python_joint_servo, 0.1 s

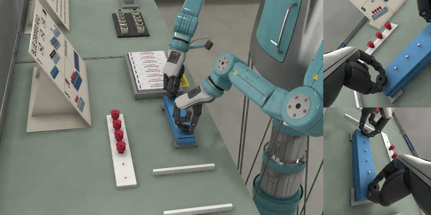R joints 41 48 -82 107 37 -36 18, 365 -133 59, 0 0 -100, 62 79 0, 11, tips 16 29 124, 16 65 125, 6 45 62. L joints 30 26 -76 108 -2 -77 73, 363 58 62, 0 0 -100, -99 10 0, 4, tips 3 -35 125, 27 -63 126, 7 -45 69. Torso joints 478. Base. Camera 645 1084 805, -17 -82 -54, -98 18 3
right.servo_j([0.724, 0.837, -1.435, 1.861, 0.643, -0.629, 0.322])
right.gripper.move(0.011)
right.move_thumb(0.016, 0.029, 0.124)
right.move_index(0.016, 0.065, 0.125)
right.move_middle(0.006, 0.045, 0.062)
left.servo_j([0.529, 0.452, -1.331, 1.879, -0.028, -1.349, 1.274])
left.gripper.move(0.004)
left.move_thumb(0.003, -0.035, 0.125)
left.move_index(0.027, -0.063, 0.126)
left.move_middle(0.007, -0.045, 0.069)
torso.move(0.478)
base.move(0.000, 0.000, 0.000)

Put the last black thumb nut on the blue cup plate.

right.servo_j([0.724, 0.836, -1.435, 1.858, 0.643, -0.629, 0.322])
right.gripper.move(0.000)
right.move_thumb(0.017, 0.042, 0.121)
right.move_index(0.017, 0.053, 0.122)
left.servo_j([0.529, 0.454, -1.331, 1.876, -0.027, -1.344, 1.274])
left.gripper.move(0.003)
left.move_thumb(-0.002, -0.034, 0.125)
left.move_index(0.032, -0.062, 0.125)
